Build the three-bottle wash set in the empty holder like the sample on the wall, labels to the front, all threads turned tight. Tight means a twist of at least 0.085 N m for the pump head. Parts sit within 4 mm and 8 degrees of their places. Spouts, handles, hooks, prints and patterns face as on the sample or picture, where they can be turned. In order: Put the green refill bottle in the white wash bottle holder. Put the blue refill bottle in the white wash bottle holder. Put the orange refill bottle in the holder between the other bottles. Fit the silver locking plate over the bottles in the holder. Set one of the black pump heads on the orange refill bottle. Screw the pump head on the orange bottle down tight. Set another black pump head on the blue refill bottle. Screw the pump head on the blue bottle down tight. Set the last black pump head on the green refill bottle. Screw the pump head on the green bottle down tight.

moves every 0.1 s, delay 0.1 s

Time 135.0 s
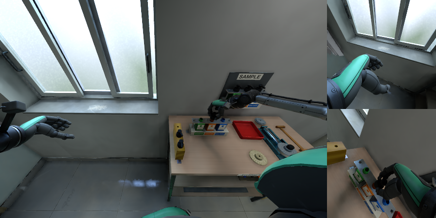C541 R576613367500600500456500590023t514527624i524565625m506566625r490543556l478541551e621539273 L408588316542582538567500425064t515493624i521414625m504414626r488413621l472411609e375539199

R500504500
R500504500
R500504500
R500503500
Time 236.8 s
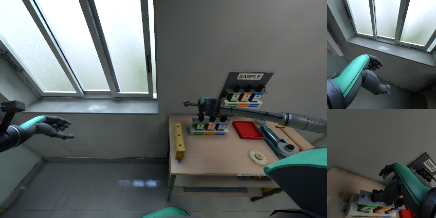C541 R555607373508595530524469592056t514511624i524582625m506583625r490540566l478539559e613549285 L408588316542582538567500426064t515493624i521414625m504414626r488413621l472411609e375539199

R509500519500504500500t501501500
R515500515500503500500
R519500509500503500500
R522500503501503500500
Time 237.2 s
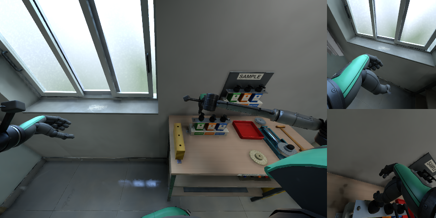C541 R559607381510595529529469591057t515510624i524582625m506583625r490540566l478539559e611552288 L408588316542582538567500425064t515493624i521414625m504414626r488413621l472411609e375539199

R521500495501504500500t500502500
R519500488500504500500
R513500483500503500500
R508500480500503499500t499500500
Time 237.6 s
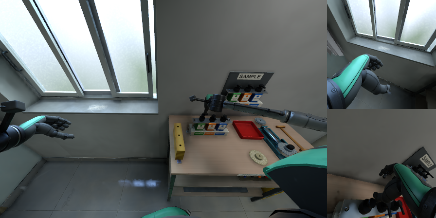C541 R567607378511595529534469589055t516512624i524582625m506583625r490540566l478539559e614549284 L408588316542582538567500425064t515493624i521414625m504414626r488413621l472411609e375539199

R500501479500504500500
R492501480499504500500t498499500
R486501484499504500500t498498500
R481501490500503500500
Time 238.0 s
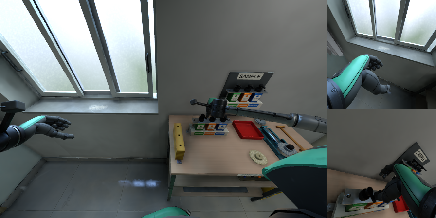C541 R567607370513595529538469587054t515513624i524582625m506583625r490540566l478539559e616547281 L408588316542582538567500425064t515493624i521414625m504414626r488413621l472411609e375539200

R479500498500503500500t500497500
R479500506500504500500
R483500513500504500500t501498501
R489500519500504500500t502498501e484509518
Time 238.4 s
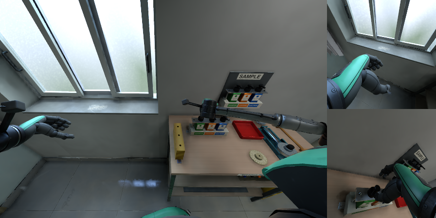C541 R558607370514595528543469585056t513511624i524582625m506583625r490540566l478539559e612552286 L408588316542582538567500426064t515493624i521414625m504414626r488413621l472411609e375539200

R497500521500504500500
R505500521500503500500t502501500
R513500517500503500500t502502500
R519499512500504500500
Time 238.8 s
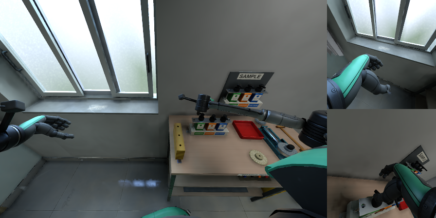C541 R558607378516595527547469583058t515509625i524582625m506583625r490540566l478539559e606555292 L408588316542582538567500426064t515493624i521414625m504414626r488413621l472411609e375539199

R521499505500504500500t501503499
R522500498500503500500
R520501491501503500500
R516500485501504500500t499502500
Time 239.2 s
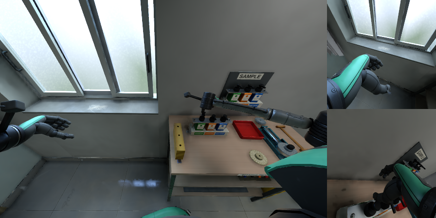C541 R567607379517595526552469580056t517511624i524582625m506583625r490540566l478539559e608554290 L408588316542582538567500425064t515493624i521414625m504414626r488413621l472411609e375539199

R509500481500504500500
R503500479499503500500t498500500
R496501479499503500500
R489501481500504499500t498498500
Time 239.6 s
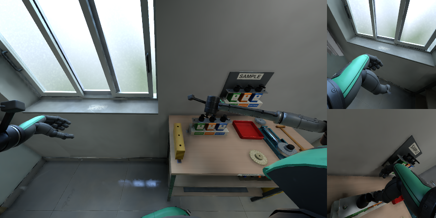C541 R570607371518595525556469577054t516514624i524582625m506583625r490540566l478539559e612551286 L408588316542582538567500425064t515493624i521414625m504414626r488413621l472411609e375539199

R483501487500504499500
R479500494500504500500t499497500
R478500503500503500500
R480500511500503500500e482509518
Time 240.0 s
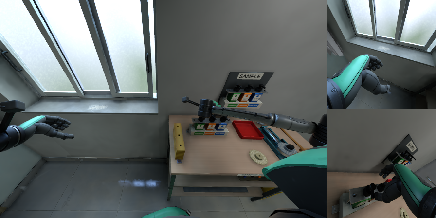C541 R563608367520595524560469574055t514512624i524582625m506583625r490540566l478539559e609554289 L408588316542582538567500426064t515493624i521414625m504414626r488413621l472411609e375539199

R487500517500504500500t501498500
R494500520500504500500
R502500520500504500500
R509500519500504500500t502500501
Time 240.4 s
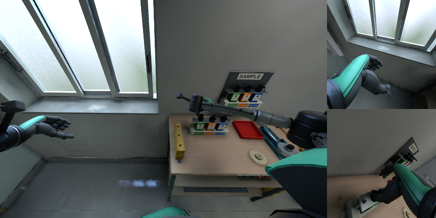C541 R558608374521595523564469571057t514510624i524582625m506583625r490540566l478539559e602558295 L408588316542582538567500426064t515493624i521414625m504414626r488413621l472411609e375539199

R516500515500503500500
R520500509500503500500t502502501
R522500501500504500500
R521500493500504500500t501503500
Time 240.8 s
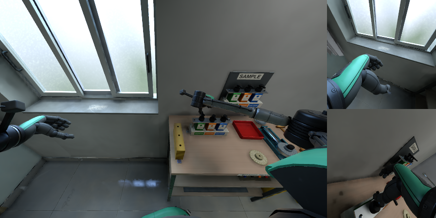C541 R565608379522595521567469567058t516509625i524582625m506583625r490540566l478539559e601558296 L408588316542582538567500425064t515493624i521414625m504414626r488413621l472411609e375539199

R517500487501503500500t500503499
R513500483501503500500t499503499
R507500483500503500500
R502500485
